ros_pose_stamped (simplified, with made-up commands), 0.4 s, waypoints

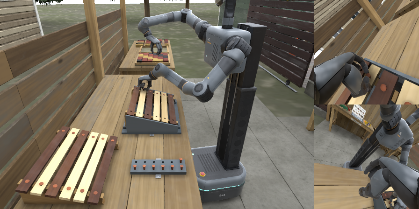R 417 -419 292, 0 1 -100, -77 64 0, 43, tips 17 17 124, 26 77 125, 6 76 125, -15 77 121. L 564 -115 108, 24 -5 -97, -75 63 -22, 1, tips 17 -32 107, 25 -56 109, 6 -44 68, -13 -41 61. Base. Camera 692 1239 702, -15 -87 -47, -99 17 -1
right_pose: {position: {x: 0.4168, y: -0.4191, z: 0.2920}, orientation: {x: -0.426, y: 0.905, z: 0.003, w: 0.001}}
right_gripper: {position: 0.0427}
right_thumb: {thumb_x: 0.0167, thumb_y: 0.0173, thumb_z: 0.1238}
right_index: {index_x: 0.0262, index_y: 0.0766, index_z: 0.1246}
right_middle: {middle_x: 0.0056, middle_y: 0.0764, middle_z: 0.1245}
right_ring: {ring_x: -0.0152, ring_y: 0.0765, ring_z: 0.1211}
left_pose: {position: {x: 0.5638, y: -0.1149, z: 0.1078}, orientation: {x: -0.425, y: 0.896, z: -0.075, w: 0.100}}
left_gripper: {position: 0.0011}
left_thumb: {thumb_x: 0.0166, thumb_y: -0.0323, thumb_z: 0.1070}
left_index: {index_x: 0.0248, index_y: -0.0562, index_z: 0.1088}
left_middle: {middle_x: 0.0056, middle_y: -0.0436, middle_z: 0.0677}
left_ring: {ring_x: -0.0133, ring_y: -0.0413, ring_z: 0.0605}
base: {forward: 0.0000, left: 0.0000, turn_left: 0.000}

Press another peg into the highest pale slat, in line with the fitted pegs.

right_pose: {position: {x: 0.4180, y: -0.4195, z: 0.2912}, orientation: {x: -0.426, y: 0.905, z: 0.004, w: 0.001}}
right_thumb: {thumb_x: 0.0167, thumb_y: 0.0174, thumb_z: 0.1238}
right_index: {index_x: 0.0262, index_y: 0.0768, index_z: 0.1246}
right_ring: {ring_x: -0.0149, ring_y: 0.0761, ring_z: 0.1211}
left_pose: {position: {x: 0.5674, y: -0.1150, z: 0.0939}, orientation: {x: -0.426, y: 0.897, z: -0.073, w: 0.099}}
left_gripper: {position: 0.0000}
left_thumb: {thumb_x: 0.0178, thumb_y: -0.0351, thumb_z: 0.1063}
left_index: {index_x: 0.0249, index_y: -0.0529, index_z: 0.1072}
left_middle: {middle_x: 0.0056, middle_y: -0.0436, middle_z: 0.0676}
left_ring: {ring_x: -0.0132, ring_y: -0.0414, ring_z: 0.0605}
